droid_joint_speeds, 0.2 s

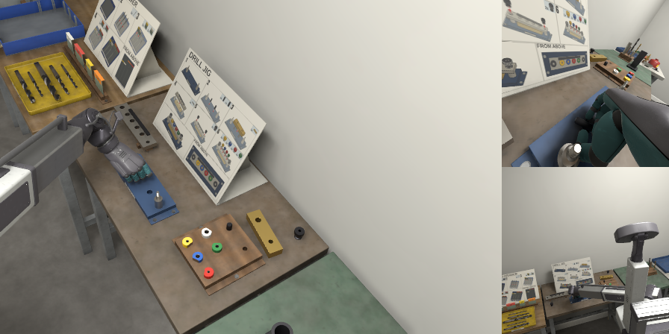R joints -52 73 205 -40 -80 129, 563 454 15, 24 13 -96, 47 -88 0, 7, tips 17 29 104, 18 66 105, 6 36 87, -9 32 79, -18 32 70. Torso joints 704. Base. Camera 361 -523 1093, 36 59 -72, 89 -44 9

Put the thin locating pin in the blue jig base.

[0.00, -0.01, 0.001, 0.00, 0.00, 0.00, 0.92, 0.000, 0.000, 0.000, -0.002, 0.004, 0.006, 0.000, 0.000, 0.000, 0.000, 0.000, 0.000, 0.000, 0.000, 0.000, 0.000, 0.000, 0.000, 0.00]
